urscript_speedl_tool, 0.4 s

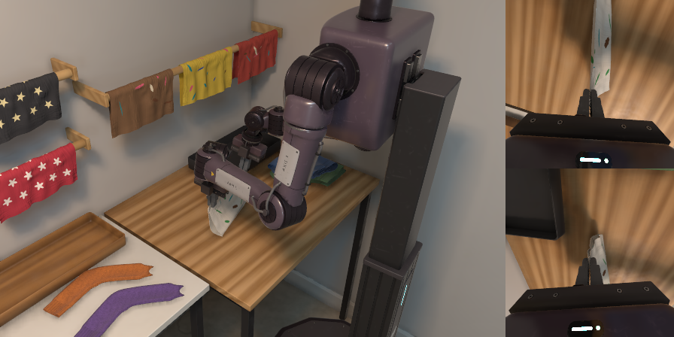R -10 910 1382, -20 98 -3, 86 16 -48, 2. L -104 911 1203, -7 98 19, 86 16 -48, 2. Base. Camera 1822, 1 54 84, 100 -3 0

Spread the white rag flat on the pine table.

speedl(in_tool([-0.012, 0.072, -0.092, 0.16, -0.03, 0.04]), a=5) # right
rq_move(255) # right
speedl(in_tool([0.011, 0.055, -0.092, 0.13, 0.00, 0.07]), a=5) # left
rq_move(255) # left
set_base([0.000, 0.000, 0.000])
